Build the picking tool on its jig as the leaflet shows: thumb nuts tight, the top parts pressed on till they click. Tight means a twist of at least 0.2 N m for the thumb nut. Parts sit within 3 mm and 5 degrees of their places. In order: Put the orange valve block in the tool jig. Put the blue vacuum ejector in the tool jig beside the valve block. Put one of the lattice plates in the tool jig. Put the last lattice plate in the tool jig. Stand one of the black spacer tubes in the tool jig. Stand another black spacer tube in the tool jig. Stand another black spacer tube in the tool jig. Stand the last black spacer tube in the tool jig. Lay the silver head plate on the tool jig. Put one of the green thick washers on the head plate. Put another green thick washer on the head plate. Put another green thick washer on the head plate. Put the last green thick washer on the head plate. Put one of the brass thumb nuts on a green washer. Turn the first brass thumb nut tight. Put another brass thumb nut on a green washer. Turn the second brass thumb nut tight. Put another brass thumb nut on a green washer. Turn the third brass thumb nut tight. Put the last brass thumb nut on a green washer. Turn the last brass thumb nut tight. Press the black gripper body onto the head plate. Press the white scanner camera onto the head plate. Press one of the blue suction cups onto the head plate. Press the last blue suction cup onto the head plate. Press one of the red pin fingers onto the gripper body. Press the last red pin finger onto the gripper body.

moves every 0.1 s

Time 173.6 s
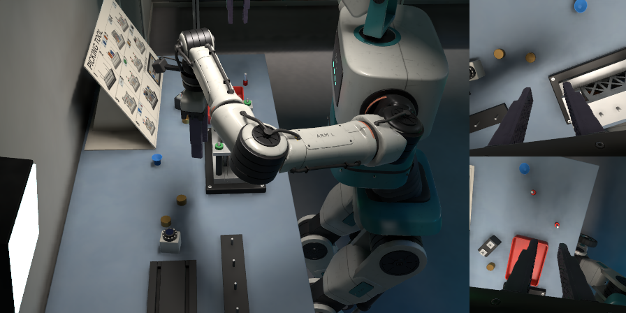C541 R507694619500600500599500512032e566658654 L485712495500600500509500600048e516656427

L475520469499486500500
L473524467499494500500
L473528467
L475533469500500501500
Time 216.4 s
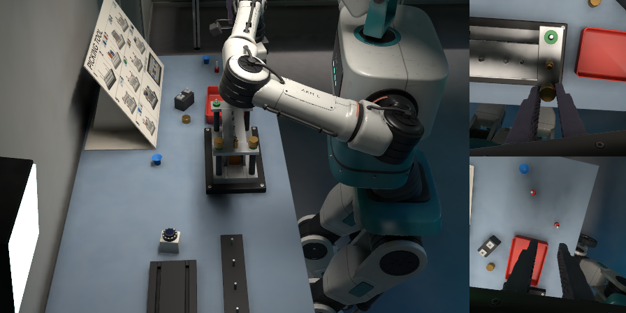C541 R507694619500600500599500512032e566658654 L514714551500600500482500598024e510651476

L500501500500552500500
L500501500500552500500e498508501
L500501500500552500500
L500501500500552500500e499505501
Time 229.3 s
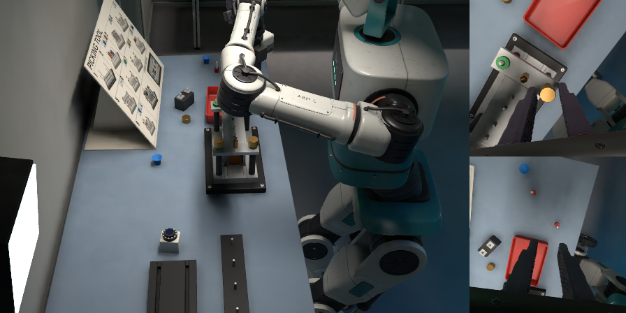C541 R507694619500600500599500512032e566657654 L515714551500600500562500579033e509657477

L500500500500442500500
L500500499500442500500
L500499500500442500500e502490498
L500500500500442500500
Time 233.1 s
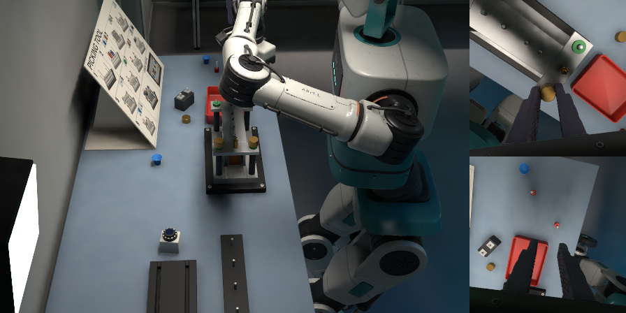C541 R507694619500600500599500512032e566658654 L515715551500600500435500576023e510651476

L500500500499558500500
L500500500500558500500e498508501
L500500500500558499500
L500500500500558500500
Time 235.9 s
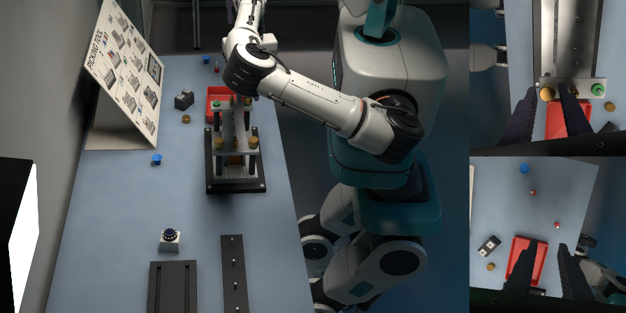C541 R507694619500600500599500512032e566658654 L514715551500600500406500467033e512644476

L500500500500442500500
L500500500500442500500e507486501
L500500500501442500500
L500499500501442500500e508485501
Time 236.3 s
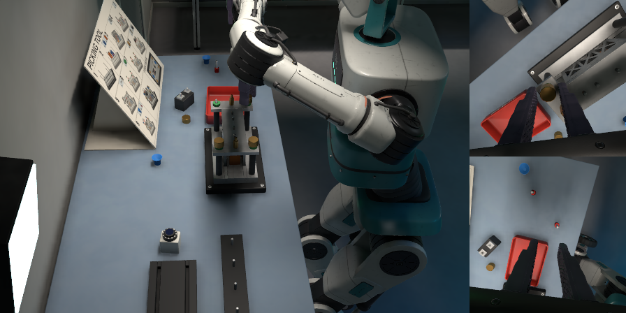C541 R507694619500600500599500512032e566658654 L515715551500600500457500410033e515638476

L500499500500442500500
L500500500500446500466e509485503
L500500500500467500500
L500500500500489500500
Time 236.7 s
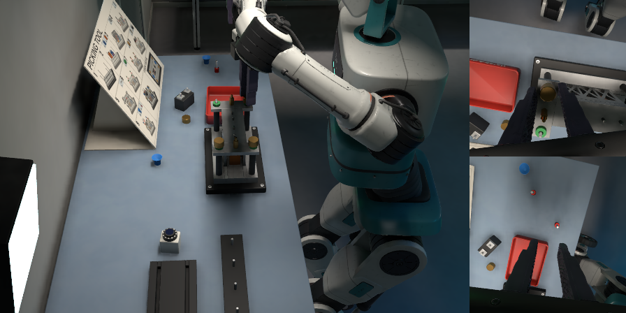C541 R507694619500600500599500512032e566658654 L515714551500600499539500408033e519632477

hold
hold
hold
hold
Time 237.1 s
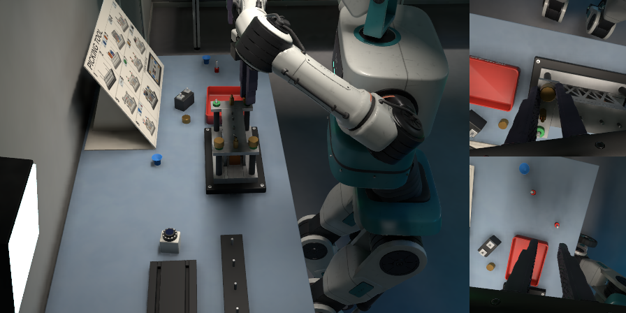C541 R507694619500600500599500512032e566658654 L515715551500600499540500408024e519632477

hold
hold
hold
L500500500500525500500
L500500500500550500500e491514496
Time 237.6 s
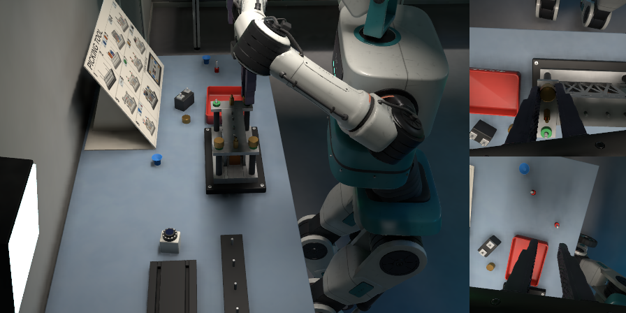C541 R507694619500600500599500512032e566658654 L515715551499600500514500401024e518634477

L500500500500557499500
L500500500500558499500e492515498
L500500500500558499500
L500500500500558500500e494512499
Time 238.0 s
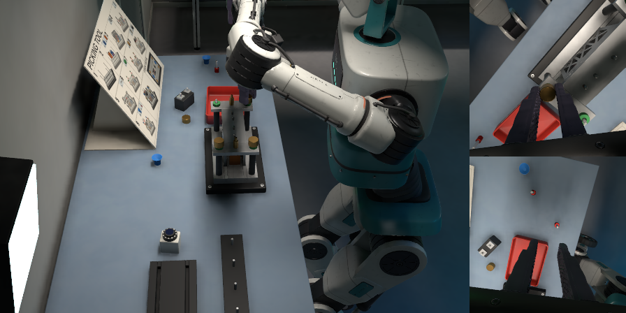C541 R507694619500600500599500512032e566658654 L515715551500600500432500427024e514641476

L500500500500558500500
L500500500500558500500
L500500500500558500500e495512500
L500500500500558500500
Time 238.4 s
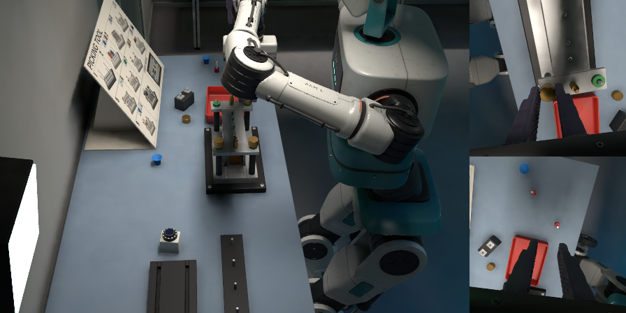C541 R507694619500600500599500512032e566658654 L515715551500600500400500508024e511646476

L500500500500558500500e497510500
L500500500500558500500
L500500500500558500500
L500500500500558500500e497509501
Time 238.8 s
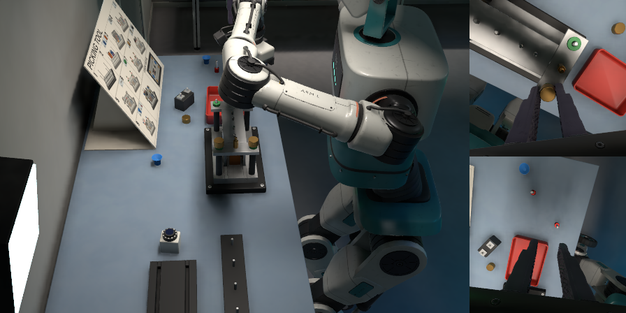C541 R507694619500600500599500512032e566658654 L515715551500600500435500576024e510652476

L500500500500558500500
L500500500500558500500
L500500500500558500500e499507502
L500500500499558500500
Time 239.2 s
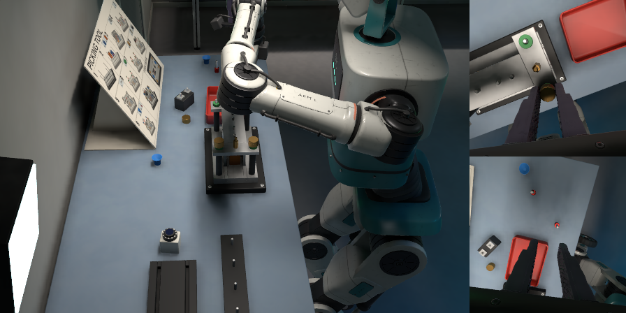C541 R507694619500600500599500512032e566658654 L515715551500600500518500598024e509655476

L500500500499558500500
L500500500500558500500e499505502
L500500500500558500500
L500500500500554500510
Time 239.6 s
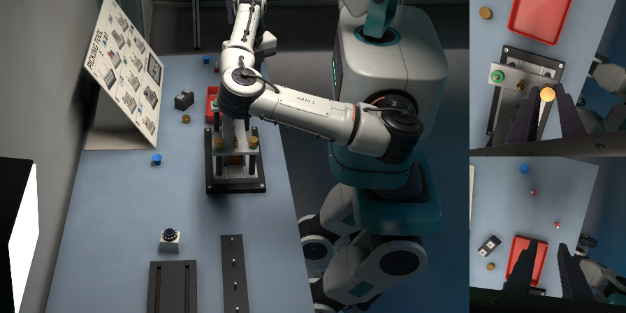C541 R507694619500600500599500512032e566658654 L515715551500600500592500538024e508658477

L500500500500534500500
hold
hold
L500500500500496500500
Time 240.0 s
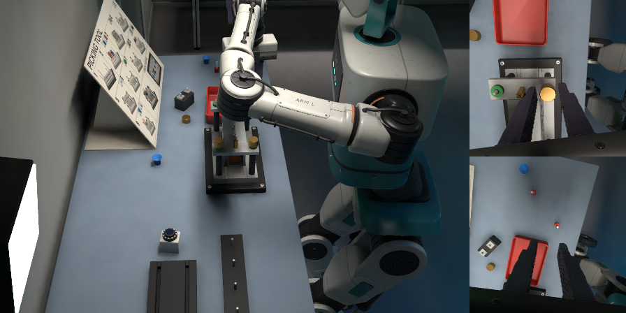C541 R507694619500600500599500512032e566658654 L515715551500600500598500520034e508660477

L500500500500475500500e501494500
L500500500500453500500
L500500500500444500500
L500500500500442500500e501493498
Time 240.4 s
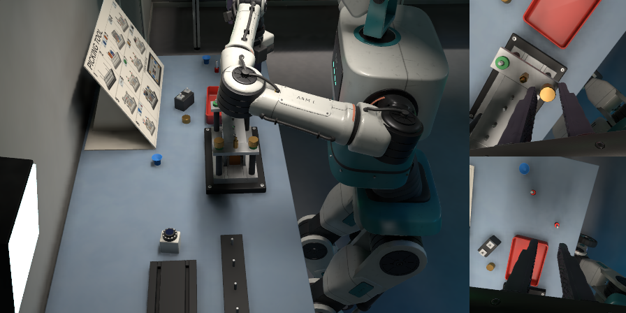C541 R507694619500600500599500512032e566658654 L515715551500600500562500578034e508658477

L500500500500442500500
L500500500500442500500e502491499
L500500500500442500500
L500499500500442500500
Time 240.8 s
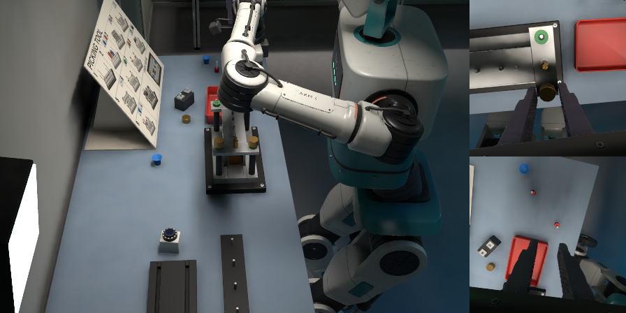C541 R507694619500600500599500512032e566658654 L515715551500600500478500597034e509654476

L500500500500442500500e503488499
L500500500500442500500
L500500500500442500500
L500500500500442500500
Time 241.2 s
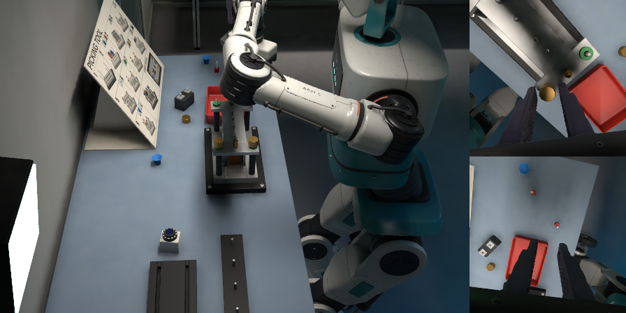C541 R507694619500600500599500512032e566658654 L515715551500600500410500543034e510650476

L500500499500442500500e504488500
L500500500500442500500
L500500500500442500500e505487500
L500500500500446500466
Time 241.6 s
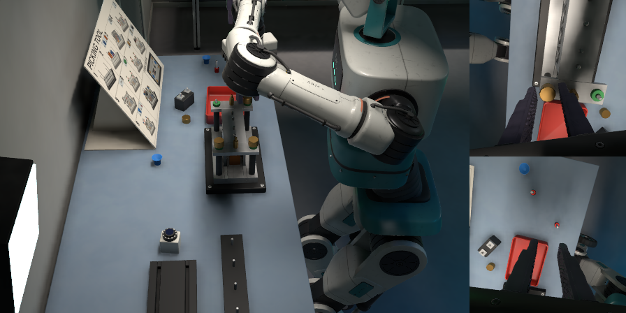C541 R507694619500600500599500512032e566658654 L514715551500600500406500467034e512644476

L500499500500467500500
L501500500500489500500
L500500500
hold
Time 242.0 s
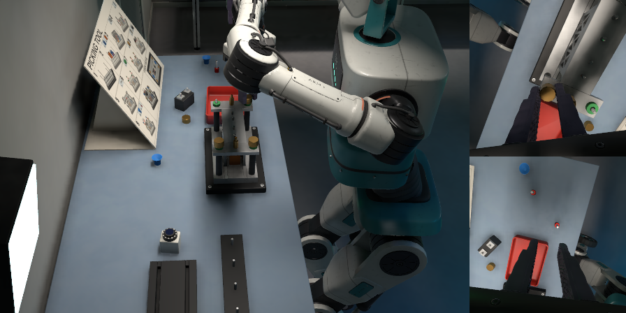C541 R507694619500600500599500512032e566658654 L515715551500600500420499441023e513643476

hold
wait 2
L500500500500524499500
L500500500500548499500e496509499
L500500500500555500500
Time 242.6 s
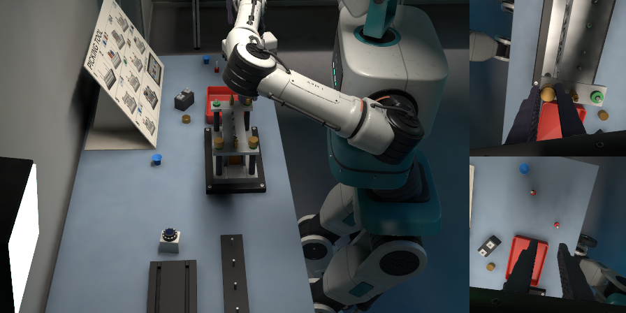C541 R507694619500600500599500512032e566658654 L515715551500600499404500473023e512645476

L500500500501556500500
L500500500500556499500e496511499
L500500500500556500500
L500500500500556500500
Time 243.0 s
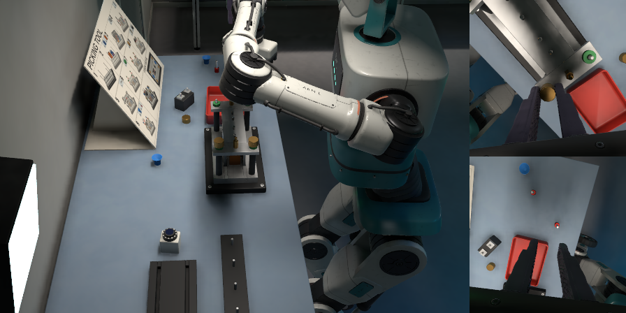C541 R507694619500600500599500512032e566658654 L515715551500600500417500556023e510650476

L500500500500556500500e498508502
L500500500500557500500
L500500500500557500500
L500500500500556500500e498508500
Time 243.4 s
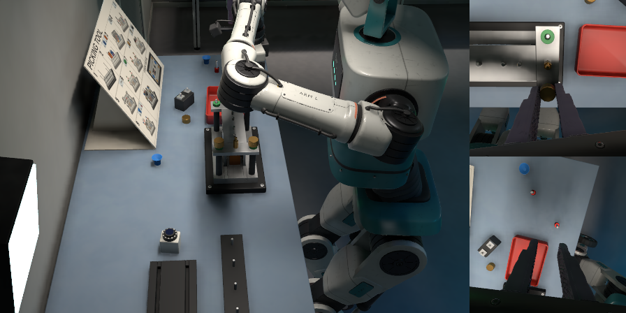C541 R507694619500600500599500512032e566658654 L515715551500600500489500599023e509655476

L500500500500556500500
L500500500500557500500e499506501
L500500500500557500500
L500500500500557500500
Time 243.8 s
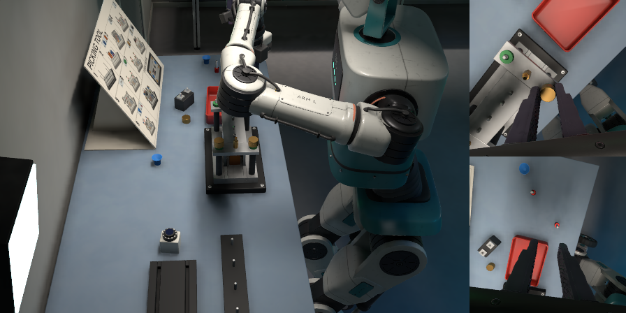C541 R507694619500600500599500512032e566658654 L514715551500600500568500574024e508658476

L500500500500554500500e499505501
L500500500500533500500
L500500500500512500500
hold
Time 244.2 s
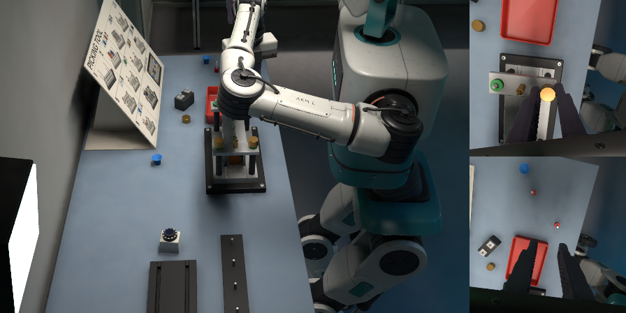C541 R507694619500600500599500512032e566658654 L515715551500600500595500531023e508659477

hold
L500500499500501500510
hold
hold
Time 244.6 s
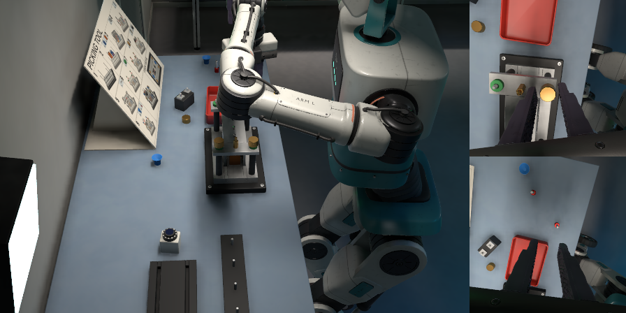C541 R507694619500600500599500512032e566658654 L514715551500600500595500531033e508659477

L500500500
R498501498500499500516 L500498500
R491510488500496500500 L498485497500496500500
R483519477500493500500 L495471490500492500500
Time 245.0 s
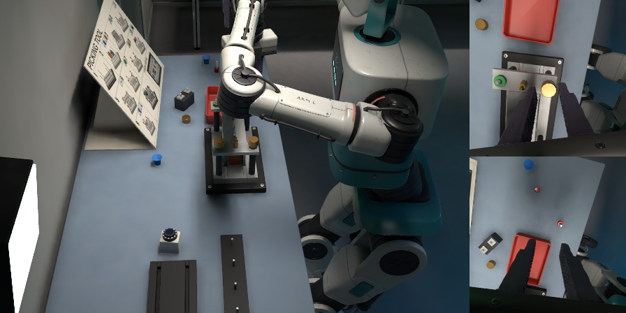C541 R505697615500600500599500517047e564658654 L514710550500600500594500534033e508658476

R478526470500491500500 L487473476500485500500
R475529467500490500500 L479482463500479500500e499488465
R474529465500490500500 L475489456500477500500e502483456
R474529465500490501500 L475493454500476499500e504487456
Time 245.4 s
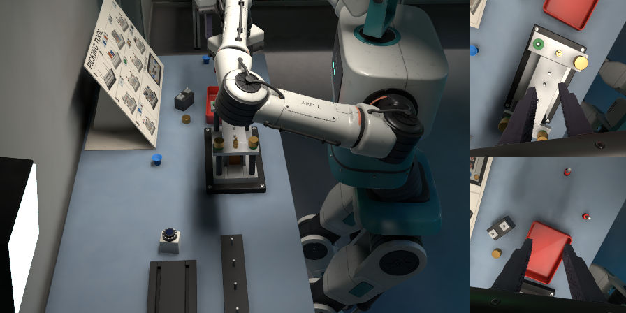C541 R495708602501600501596499529048e552659648 L506703535499600500581500558033e509651462

R474530465499489501500 L475495454499476499500e505495458
R474530466499489501500 L475497454499476500500e506499461
R474530466500490501500 L475498455499476500500e507502463
R474531466500490501500 L475499455500477500500e509503464
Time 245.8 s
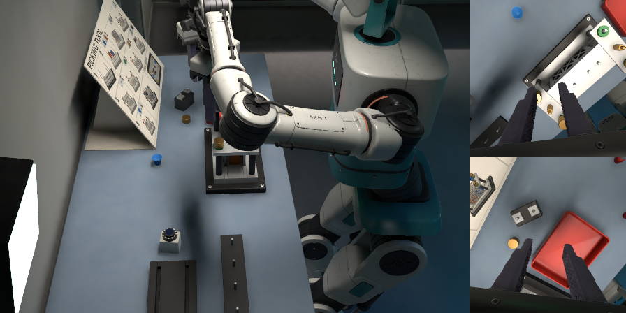C541 R484722587500600500589499545048e538662638 L495701515500600500554500584033e511650443

R474532467500489501500 L474501454500477500500e510504466
R476531468499490501500 L474501454499476500500e511504469
R480527474499492501500 L475501454499476500500e511504473
R486522482500493501500 L475502455499476500500e511504475
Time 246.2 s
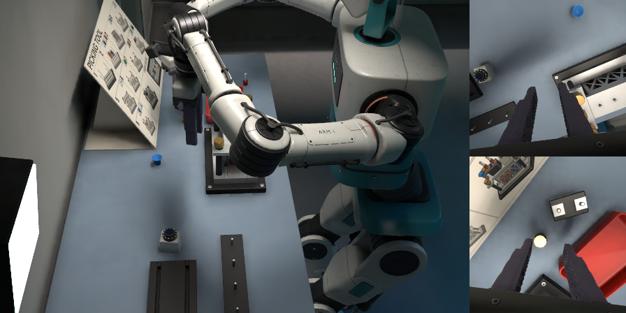C541 R473736572500600500581500559048e527668625 L482702492500600500515499599033e516652429

R492512491 L475503455499476500500e511503478
R497504498 L475504454499477500500
L475505454499477501500
R500500500 L476506456500477501500
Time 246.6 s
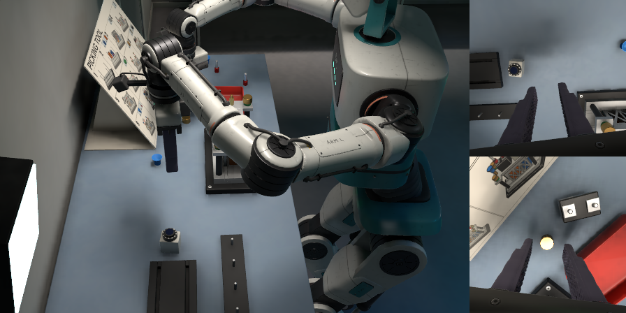C541 R472738571500600500580500560048e526669623 L471704471500600500479500598033e521655420

L480507464500480500500
L485508473499485500500
L492505486499492501500
L498502496
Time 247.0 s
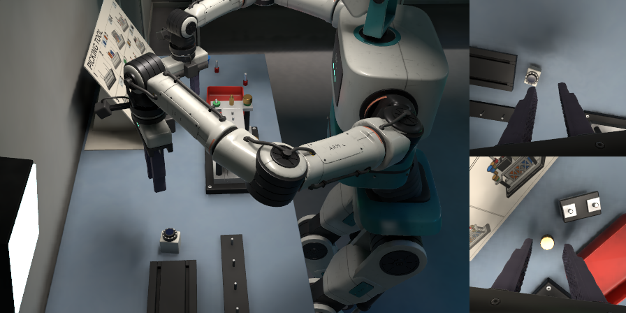C541 R472739571500600500580500560048e526669623 L466706462500600500461500592033e523657416

L500500500
hold
R500501500
R500509500
R500518500
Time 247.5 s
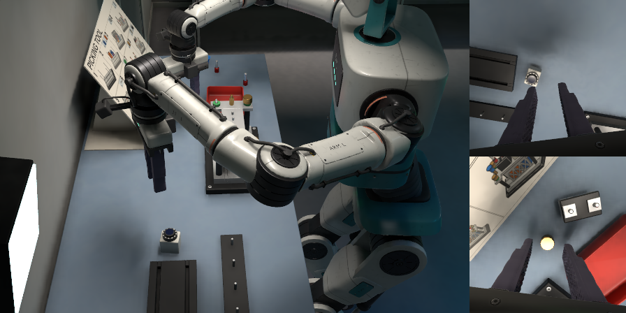C541 R472740571500600500580500560048e526670623 L466706462500600500461500592033e523657416

R500519500
R500516500
R500509500
hold
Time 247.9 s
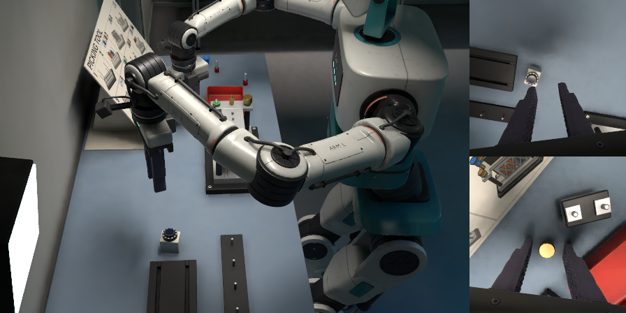C541 R472747571500600500580500560048e526673623 L466706462500600500461500592033e523657416

hold
R500500500500500500460
R500500500500500500460
R500500500500500500460
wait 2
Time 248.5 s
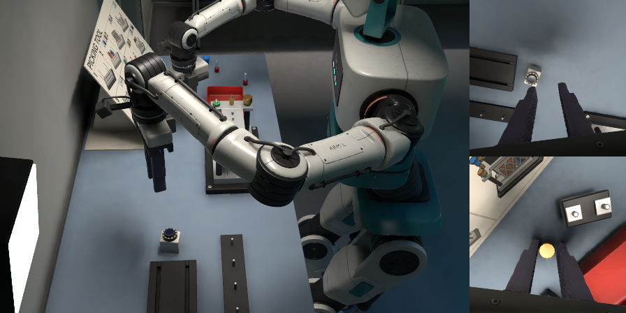C541 R472747571500600500580500560028e526673623 L466706462500600500461500592033e523657416

R500500500500500500471
hold
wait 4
R500485499500493500500
R502469498500486500500e501483501
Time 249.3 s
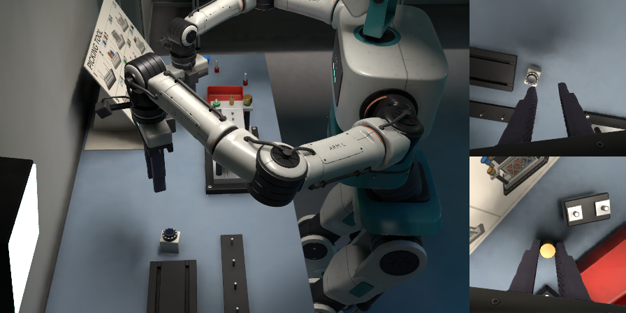C541 R472742570500600500575500566024e526672623 L466706462500600500461500592033e523657416

R506460495500480500500e500478499
R510458490500476499500
R514459486500474499500
R518462483500474500500
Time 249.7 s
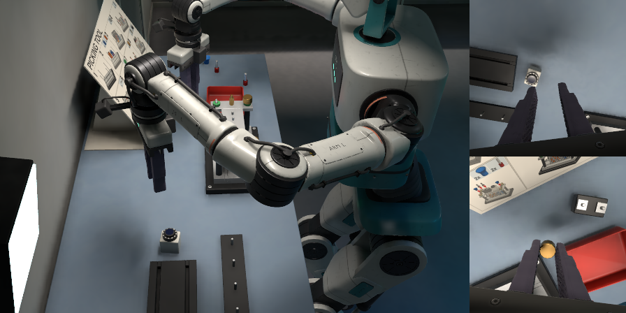C541 R477724566500600500546500589024e526663622 L466706462500600500461500592033e523657416

R522465480500474500500
R524468477500474499500
R525472475500474499500e497484489
R526476475500474499500e498485490
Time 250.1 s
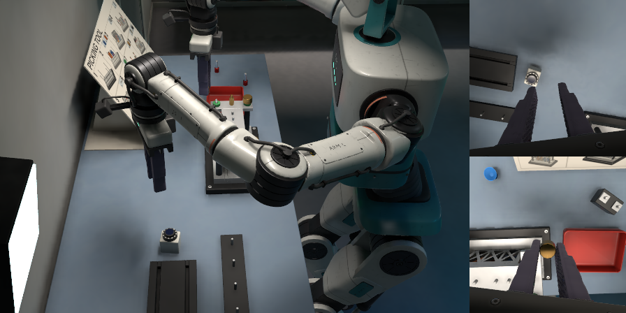C541 R488711555500600500507500600024e526657619 L466706462500600500461500592033e523657416

R523485479500479500500
R518494483500485500500
R509499491500492499500
hold
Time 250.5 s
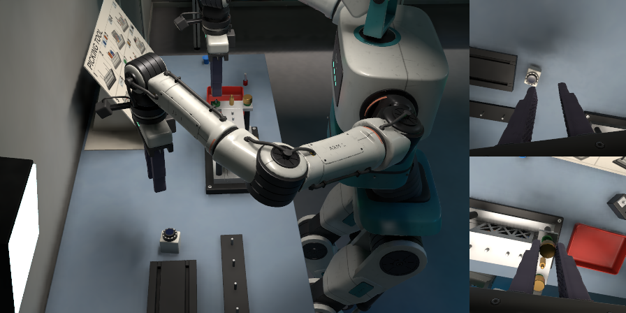C541 R494708549500600501487499599024e525654616 L466706462500600500461500592033e523657416

R500500500
hold
R500501500
R500507500
R500514499
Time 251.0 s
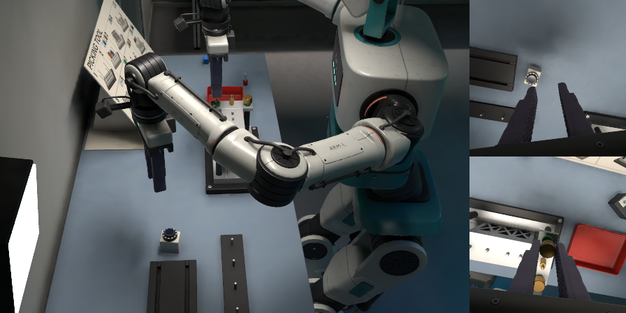C541 R494709549500600500487500599024e524655616 L466706462500600500461500592033e523657416

R499515499
R500512500
hold
R500502500
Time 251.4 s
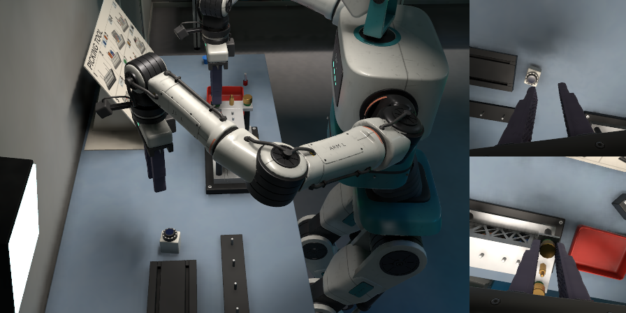C541 R494714549500600500488500599024e524658617 L466706462500600500461500592033e523657416

hold
hold
R500502500499524500500
R500502500500549500500e502495502
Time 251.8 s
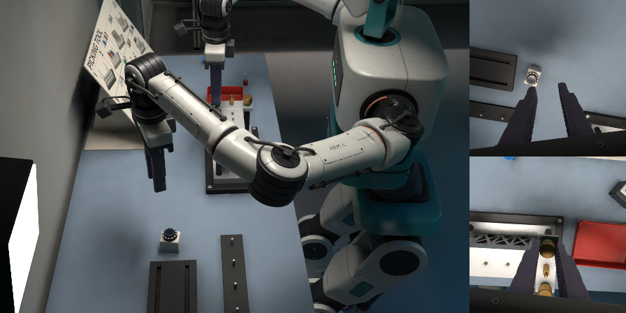C541 R494714549500600500502500600024e524658617 L466706462500600500461500592033e523657416

R500502500500558500500
R500502500500559500500e502492500
R500502500500558500500
R500502500500558500500
